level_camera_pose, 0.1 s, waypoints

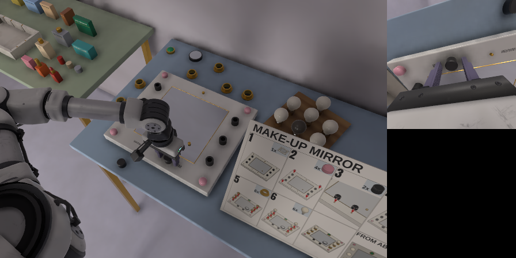R -121 740 385, 1 100 1, -85 0 53, 48. Base. Camera 787, -5 83 55, 100 6 0
R470685346501600501415500553048 B500500500

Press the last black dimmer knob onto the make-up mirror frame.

R468679346501600501414500552048
